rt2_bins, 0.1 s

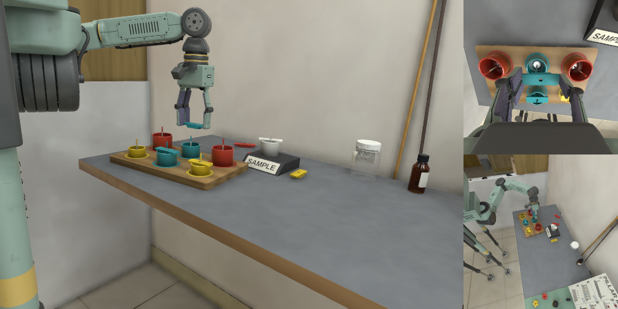R 623 7 117, 0 0 -100, 5 -100 0, 65. Base. Camera -43 -545 273, 81 52 -27, 55 -83 6

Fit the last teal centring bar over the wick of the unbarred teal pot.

0 127 130 125 127 128 127 128 128 128 128
